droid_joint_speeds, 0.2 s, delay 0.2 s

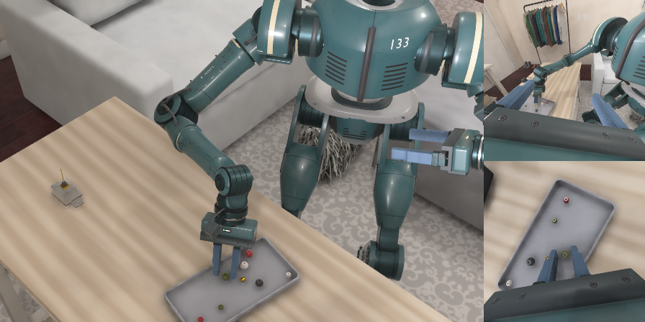R joints 45 41 -50 102 -139 83 44, 539 -216 37, 43 1 -90, 2 -100 0, 26. L joints 43 34 -12 111 -59 87 -57, 377 102 335, -20 -95 -24, -90 28 -33, 110. Torso joints 284. Base. Camera 1274 7 1119, -69 -18 -70, -25 97 0

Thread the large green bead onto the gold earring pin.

[-0.03, -0.01, -0.02, -0.03, -0.04, -0.05, 0.00, 0.76, 0.00, 0.00, 0.00, 0.00, 0.00, 0.00, 0.00, 0.00, 0.000, 0.000, 0.000, 0.00]
